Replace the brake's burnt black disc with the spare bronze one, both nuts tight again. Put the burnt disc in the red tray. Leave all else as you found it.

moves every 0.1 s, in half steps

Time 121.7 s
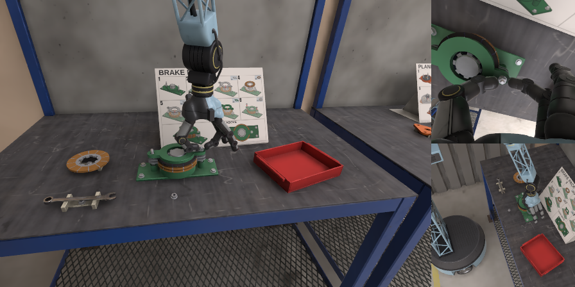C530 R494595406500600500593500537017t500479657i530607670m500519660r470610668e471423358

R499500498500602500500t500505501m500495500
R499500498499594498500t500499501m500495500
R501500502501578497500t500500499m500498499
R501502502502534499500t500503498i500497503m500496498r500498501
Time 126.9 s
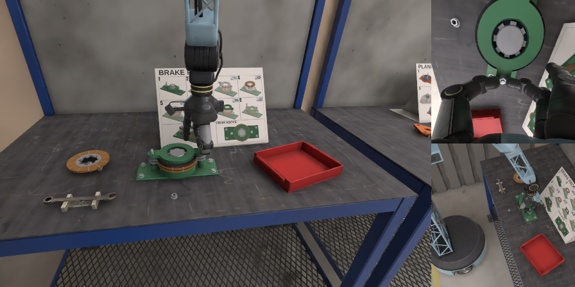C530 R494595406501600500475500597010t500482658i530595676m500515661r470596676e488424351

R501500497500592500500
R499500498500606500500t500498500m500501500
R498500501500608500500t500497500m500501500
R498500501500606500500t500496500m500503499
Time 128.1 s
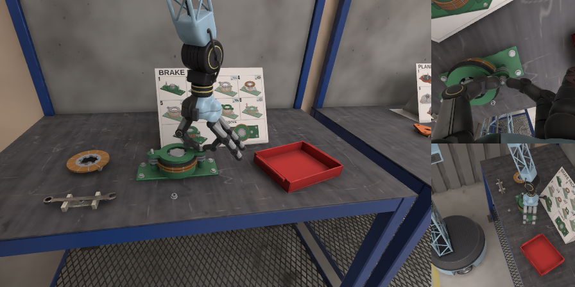C530 R494595406500600500596500472010t500482658i530625657m500515660r470624657e463424361

R500500500500484500500t500503497i500494505m500493496r500494505e511498496
R500498500500436500500t500504498i500491507m500492496r500493506
R502498499500408500500t500505498i500492506m500492496r500492506
R500498500502396499500i500492506m500492496r500492506
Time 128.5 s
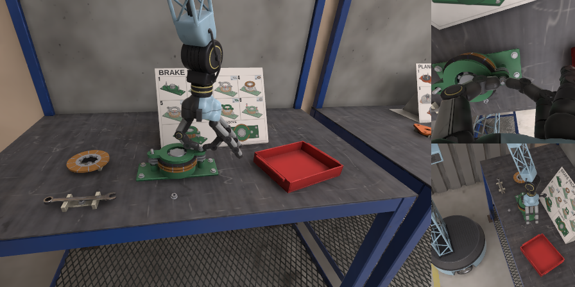C530 R494595406500600500600500504009t500482657i530616664m500514660r470617663e467423360

R500498500500394500500i500492505r500492506
R500498500500394500500i500492505m500491496r500492505
R500498500500394500500t500505498i500492505r500492505
R500498500500396500500i500492505r500492505
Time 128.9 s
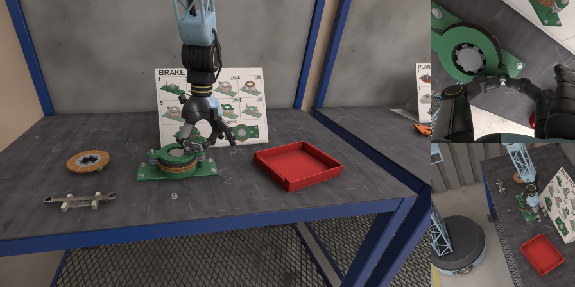C530 R494595406501600500570499572009t500482658i530607670m500514660r470607670e475423357

R500498500500396500500i500492505r500492505e552504478
R500498500500396500500i500492504r500491504
R500498500500396500500
R500498500500404500500r500495502
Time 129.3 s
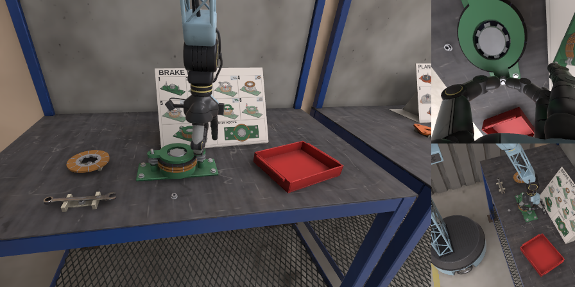C530 R494595406501600500503500600008t500483658i530597675m500514660r470597675e485424353

R500498500500422500500t500504498i500498501m500493496r500499501
R502498499501468502500t500501499i500501500m500498499r500501500
R502498499501516502500t500499500m500501500r500502499
R500500500500562500500
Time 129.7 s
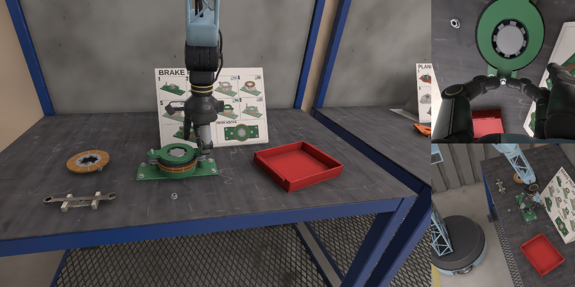C530 R494595406500600500475500597010t500483658i530598675m500515661r470597675e489424351

R499500498500592500500t500498500m500501500
R497500499500606500500t500498500
R499500498500606500500t500496500m500503500
R500500500500606500500m500504499
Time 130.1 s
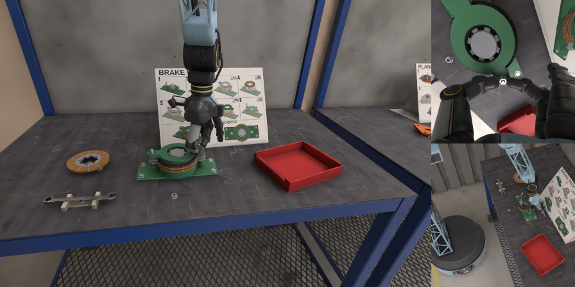C530 R494595406501600500542500591014t500480658i530598675m500517661r470598675e480423355

R500500500500606500500
R498500501500604500500i500511493r500511494
R497500499500604500500t500503500i500527482m500498500r500527482
R499500498500604500500t500506500m500495500e460500515
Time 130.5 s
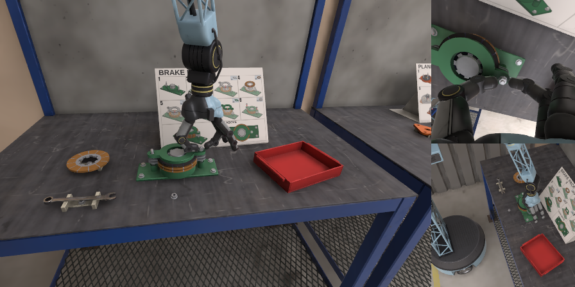C530 R494595406500600500593500538018t500478658i530610668m500520660r470609668e471423358

R499500498500604500500
R500500500500596500500t500504500m500495500
R500500500499578498500t500498500m500495500
R501500502499532498500t500500499i500502498m500498499
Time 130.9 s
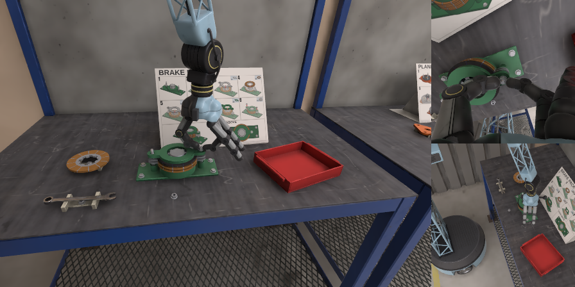C530 R494595405500600500596500472010t500482658i530622659m500515661r470624657e463423361

R500500500500484500500t500502498i500499501m500496497r500495504
R500500500500438500500t500505497i500495504m500493495r500493506
R500500500500408500500i500492507r500492506
R500498500502394499500t500505498i500491507m500492496r500492506
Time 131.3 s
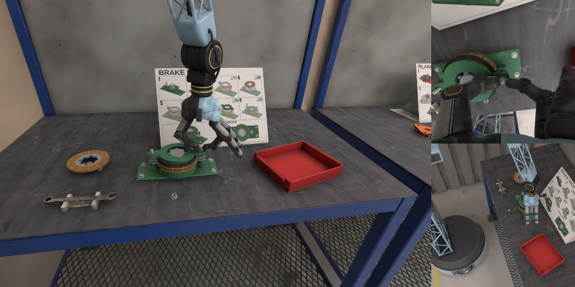C530 R494595406501600500600500504009t500482657i530618663m500515660r470618662e466423360

R500498500500394500500i500492506r500492506
R500498500500394500500i500493505r500492505e551500481
R500498500500394500500t500505498i500495503m500491496r500492505
R500498500500396500500i500496502r500492505
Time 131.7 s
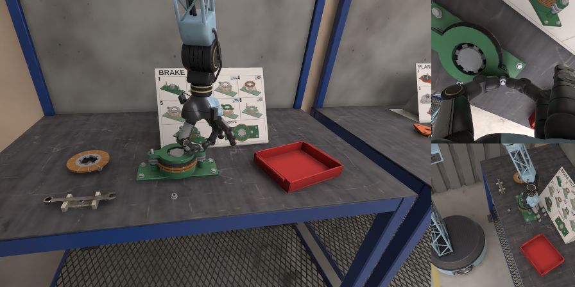C530 R494595406501600500570499572009t500482657i530608670m500514660r470608669e476423356

R500498500500396500500i500497502r500492505
R500500500500396500500i500495503r500492504
R500500500501396502500i500495503r500491504
R502500499500404500500i500497501
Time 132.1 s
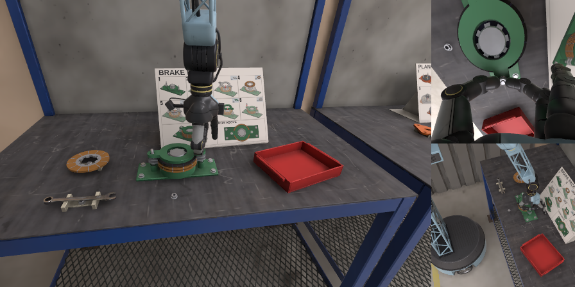C530 R494595406501600500503500600008t500482658i530603673m500514660r470598674e485424353

R502500499500420500500i500498501
R500500500500452500500i500498501
Ri500496502
R500500500500498500500
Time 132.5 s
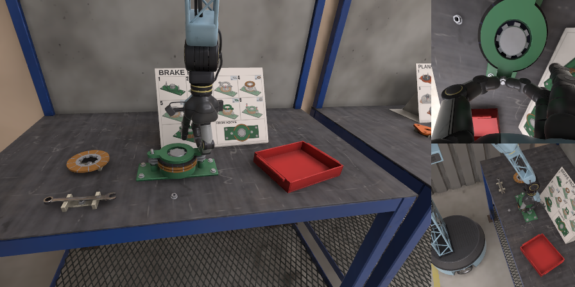C530 R494595406501600500465500594008t500483658i530600674m500514660r470595676e489425350

hold
hold
R502498499501516502500t500503499m500496498
R502498499501536502500t500500499i500501500m500499500
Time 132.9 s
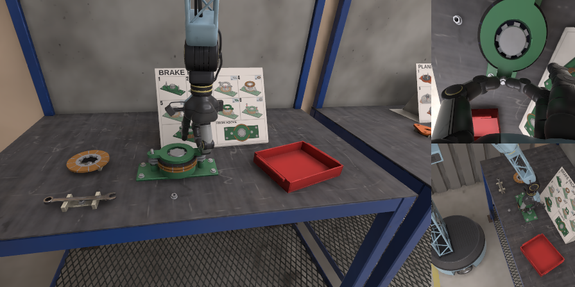C530 R494595406501600500468500595008t500483658i530598675m500514660r470595676e489424350

R499500498500566500500t500499500m500501500
R499500498500590500500
R499500498500604500500t500498500i500499500m500501499
R500500500500606500500t500498500i500501499m500501499r500502499
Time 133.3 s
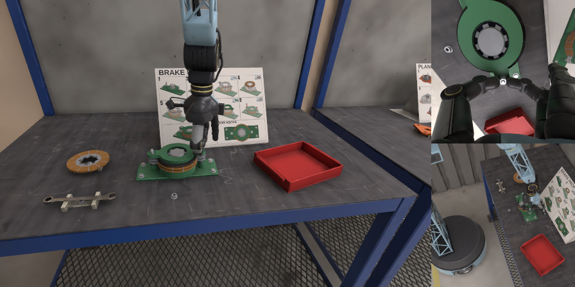C530 R494595406500600500524500597012t500482658i530599675m500517661r470595676e482423354

R500500500500606500500t500495500m500504499e458498519
R498500501500606500500t500496500m500504500
R499500498500604500500t500498500i500510494m500503500r500511494
R499500498500604500500t500503500i500525483m500498500r500528482
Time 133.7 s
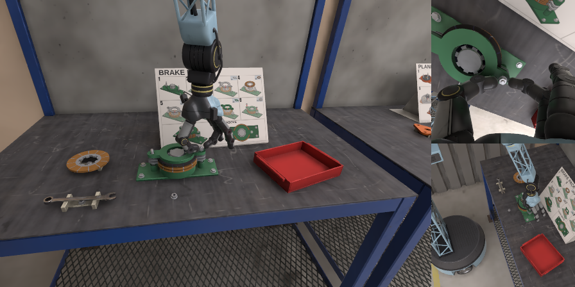C530 R494595406500600500579500561019t500478658i530600674m500520660r470597675e474423357

R499500498500604500500t500506500m500495500r500526483
R498500501500604500500m500495500
R498500501500596500500t500504500m500495500e460506515
R500500500499578498500t500499500m500499499
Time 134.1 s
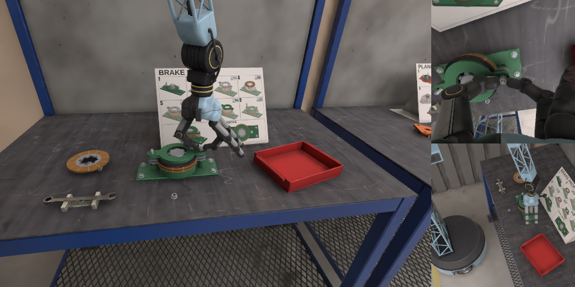C530 R494595406500600500599500484010t500482658i530622659m500516660r470624657e465423360

R500500500499532498500t500500499i500501499m500496498r500498502
R500500500500484500500t500503497i500497503m500494496r500493506
R500500500500438500500t500504497i500493506m500492495
R502498499500408500500i500491507m500492496r500492506
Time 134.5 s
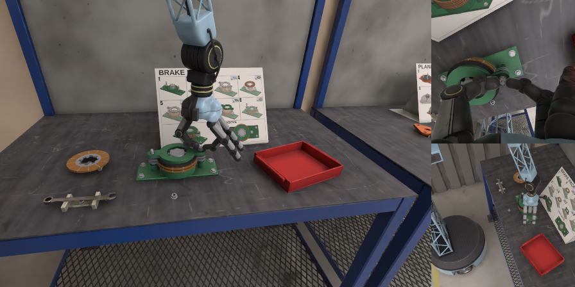C530 R494595406500600500599500486010t500482657i530619662m500515660r470619662e465423361

R500498500500394500500t500505498i500491507m500492496r500492506
R500498500500394500500i500493505r500492506
R500498500500394500500i500495504r500492505e551498481
R500498500500394500500m500491496r500492505
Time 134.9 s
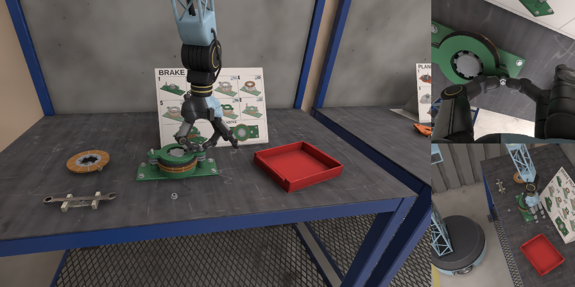C530 R494595406501600500582500557009t500482657i530610669m500515660r470610669e473423357

R500498500500396500500t500505498r500492505
R500498500500396500500r500492505
R500500500501396502500
R500500500501396502500
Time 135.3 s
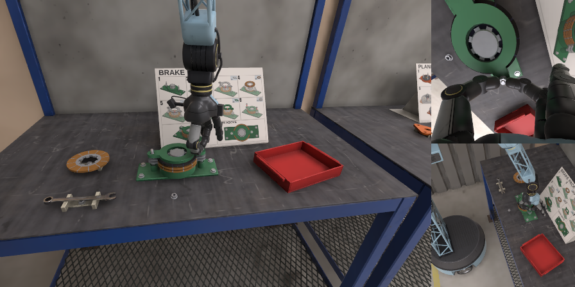C530 R494595406501600500521500598009t500482658i530606671m500515660r470600674e483423353

R500500500500404500500
R500500500500422500500t500504498i500501499m500493496
R500500500500468500500t500501499i500501500m500497499
R500500500500516500500t500499500i500501500m500501500r500501500
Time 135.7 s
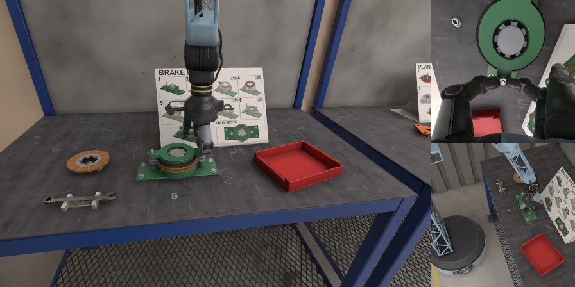C530 R494595406501600500470500595009t500482658i530605672m500515660r470599675e489424351

R500500500500562500500
R499500498500590500500t500498500m500501500
R499498498500604500500m500501500r500499500
R499500498500606500500t500496500m500503500
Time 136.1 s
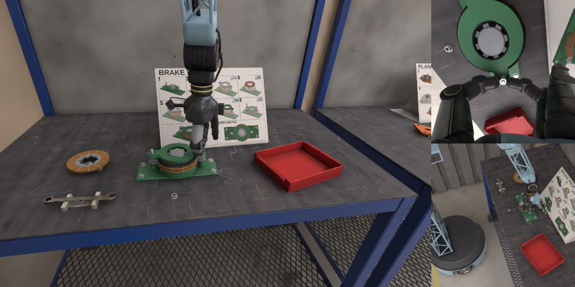C530 R494595406501600500524500597013t500481658i530605672m500517661r470600675e482423354

R500500500500606500500t500497500m500504499
R500500500500606500500e462496514
R498500501500606500500i500508494m500502500r500513492
R499500498500606500500t500503500i500519485m500498500r500525482
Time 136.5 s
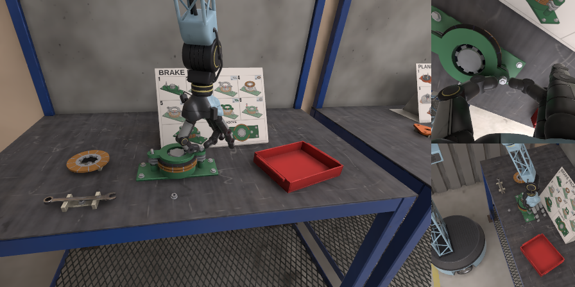C530 R494595406500600500584500554019t500478658i530606672m500520660r470602673e474423357

R500500500500604500500t500506500m500495500
R498500501502602499500t500505500i500515488m500495500
R498500501500594500500t500504500m500495500
R500500500500578500500t500498500m500498500
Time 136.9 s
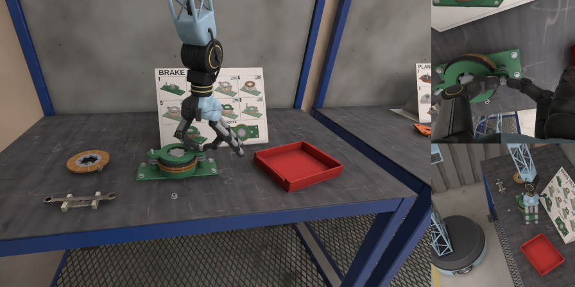C530 R494595406500600500599500485010t500482658i530623659m500516660r470624657e465423360

R502500499499534498500t500500499i500501499m500497498r500500501
R501500497499484498500t500502498i500497503m500494497r500495504
R499500498500438500500t500505498i500492507m500493496r500493506
R500500500500408500500t500504498i500491507r500492506
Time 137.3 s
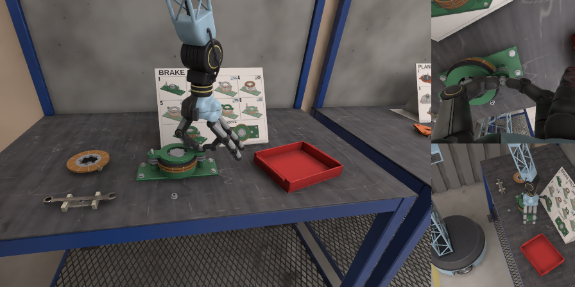C530 R494595405501600500599499486009t500482657i530621661m500514660r470620661e465423361

R500498500500396500500t500505498i500490508m500492496r500492506
R500498500500394500500t500505498i500493505r500492506
R500498500500394500500i500492505r500492505e553498480
R500498500500394500500i500496503m500492496r500492505
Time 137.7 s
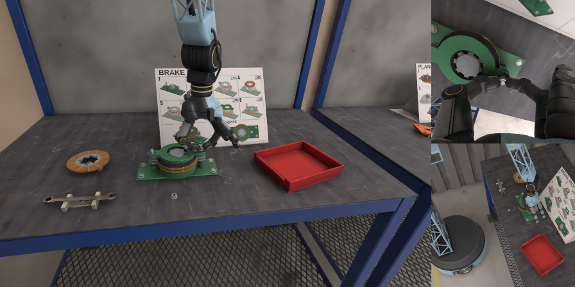C530 R494595406501600500582499557008t500483657i530608670m500514660r470611668e473423357

R500498500500396500500r500492505
R500498500500396500500i500503498m500491496r500492505
R500498500501396502500r500492504
R500498500499396503500r500493504
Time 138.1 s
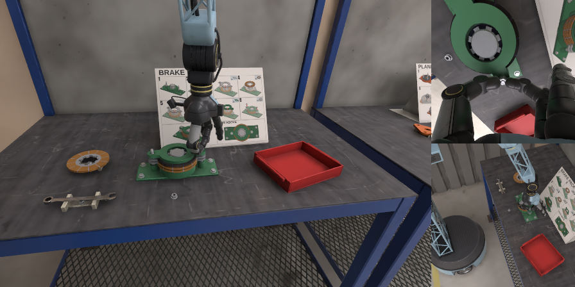C530 R494595406501600500521499598008t500483658i530607671m500514660r470601673e483423353

R499498498498404501500r500494503
R499498498500418500500i500499501
R499498498500450500500
Rt500505497i500499500
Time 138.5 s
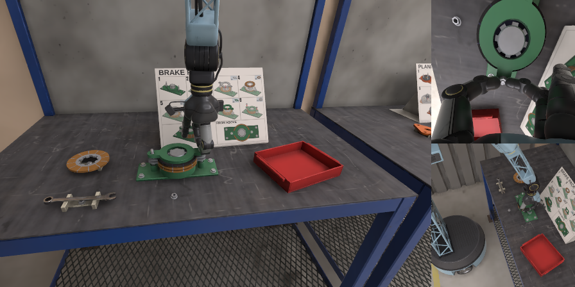C530 R494595406501600500467500595008t500483658i530608671m500514660r470595676e490424350

hold
hold
R501498497500518500500t500502499i500504498m500496498
R501498497500538500500t500500499i500504498m500499500
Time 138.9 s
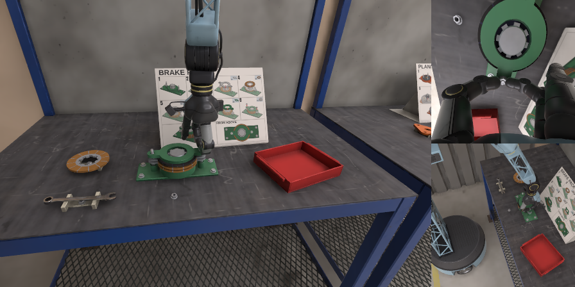C530 R494595406500600500468500595008t500483658i530602674m500514660r470595676e489424350

R501498497500568500500t500499500m500501500
R500500500500592500500t500499500
R500500500500604500500t500499500m500501500
R500500500500606500500t500498500i500503498m500501500r500502499
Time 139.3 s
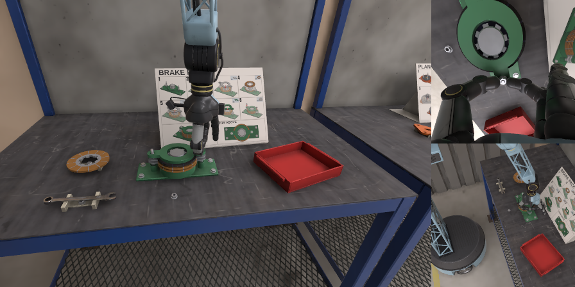C530 R494595406500600500524500597011t500482658i530604673m500516661r470595676e482423354

R499500498500606500500t500495500i500503498m500504499e458498519
R497500499500606500500t500495500m500504499
R498500501500604500500i500506496m500503500r500506497
R498500501500604500500t500503500i500521484m500498500r500528481
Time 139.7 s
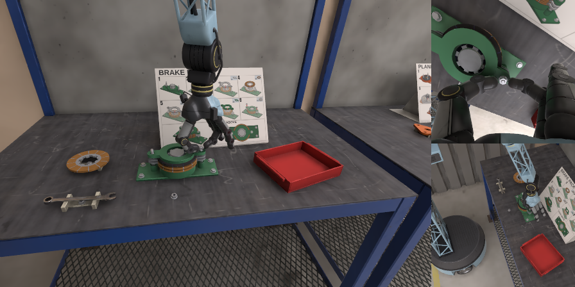C530 R494595406500600500584500554019t500477658i530605672m500520660r470598675e474422357

R500500500500604500500t500506500m500495500
R499500498500604500500t500506500
R500500500499596498500t500505500m500495500e459502514
R500500500499578498500t500499500m500499500
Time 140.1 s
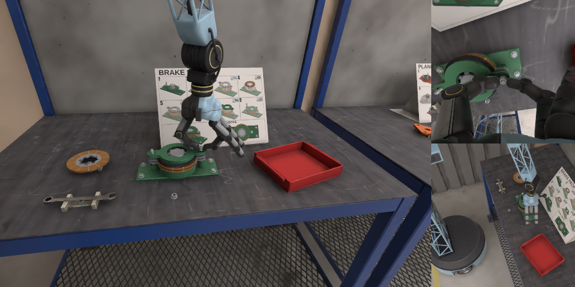C530 R494595405500600500599500485010t500482658i530624657m500516660r470624657e465423360

R501500502500534500500t500500499i500499501m500497498r500499502
R500500500500484500500t500502497i500495505m500494496r500495504
R500500500500436500500t500504497i500490508m500493496r500493506
R500498500500408500500r500492506
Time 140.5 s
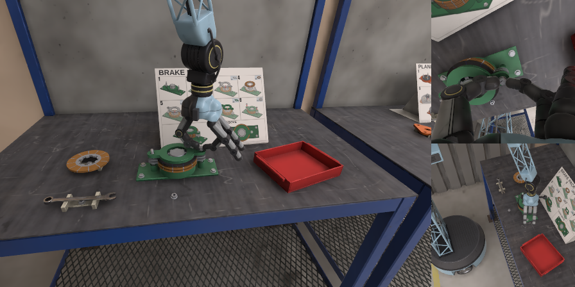C530 R494595406500600500599500487009t500482657i530619662m500514659r470620661e465423360

R500498500500396500500t500505498i500492506m500492497r500492506
R500498500500394500500i500492505r500492506
R499498498500394500500i500492505r500492505
R499498498500394500500t500505498i500492505m500492496r500492505
